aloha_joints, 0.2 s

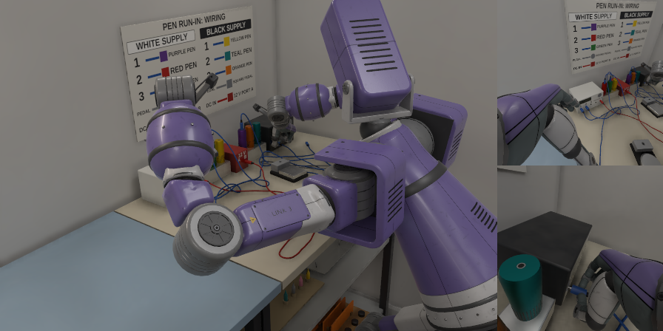R joints 133 46 -109 76 58 -85 132, 665 -391 827, 32 0 -95, -1 -100 0, 1, tips 15 35 106, 19 57 108, 6 45 63, -10 43 56. L joints 123 77 -46 114 109 -81 44, 450 232 1077, -8 -49 -87, -99 17 0, 96, tips 15 12 123, 21 -106 124, 4 -106 125, -13 -107 122. Torso joints 274. Base. Camera -272 939 1456, 58 -71 -40, -79 -61 -5
[2.146, 1.340, -0.810, 1.989, 1.897, -1.411, 0.760, 1.00, 0.015, 0.012, 0.123, 0.021, -0.106, 0.124, 0.004, -0.106, 0.125, -0.013, -0.107, 0.122, 2.323, 0.797, -1.903, 1.326, 1.013, -1.481, 2.300, 0.01, 0.015, 0.035, 0.106, 0.019, 0.057, 0.108, 0.006, 0.045, 0.063, -0.010, 0.043, 0.056, 0.274, 0.000, 0.000, 0.000]

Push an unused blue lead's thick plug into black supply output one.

[2.146, 1.336, -0.812, 1.985, 1.895, -1.412, 0.759, 1.00, 0.015, 0.012, 0.123, 0.021, -0.106, 0.124, 0.004, -0.106, 0.125, -0.013, -0.107, 0.122, 2.312, 0.766, -1.895, 1.266, 1.016, -1.463, 2.275, 0.01, 0.020, 0.055, 0.094, 0.023, 0.037, 0.093, 0.006, 0.045, 0.063, -0.010, 0.043, 0.056, 0.275, 0.000, 0.000, 0.000]
